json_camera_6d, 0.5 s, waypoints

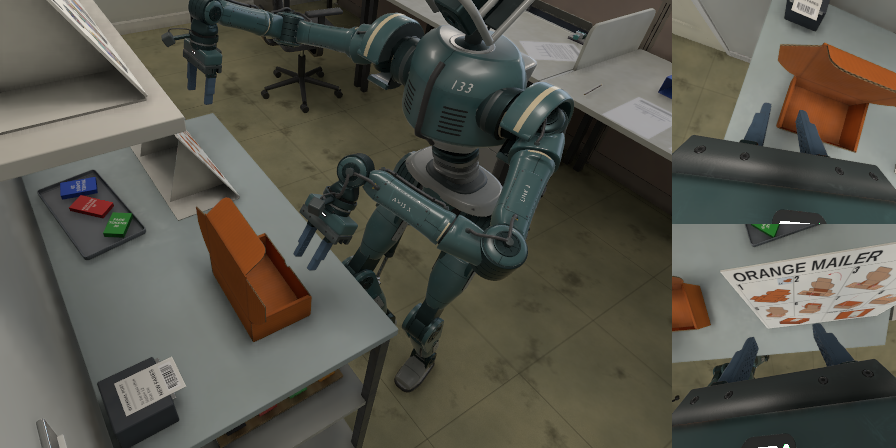R -351 -340 1270, -23 78 58, -64 -57 51, 76. L -60 68 1001, -47 82 33, -64 -57 52, 35. Base. Camera 983, 7 -72 -70
{"right": {"position": [-0.351, -0.340, 1.270], "rotation": [-0.732, 0.259, -0.631, -0.643, -0.569, 0.513], "gripper": 0.076}, "left": {"position": [-0.060, 0.068, 1.001], "rotation": [-0.613, -0.033, -0.789, -0.636, -0.573, 0.517], "gripper": 0.035}, "base": [0.000, 0.000, 0.000]}

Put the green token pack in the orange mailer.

{"right": {"position": [-0.351, -0.340, 1.270], "rotation": [-0.732, 0.258, -0.631, -0.643, -0.569, 0.513], "gripper": 0.076}, "left": {"position": [-0.060, 0.069, 1.001], "rotation": [-0.613, -0.041, -0.789, -0.631, -0.576, 0.520], "gripper": 0.035}, "base": [-0.032, -0.067, 0.172]}
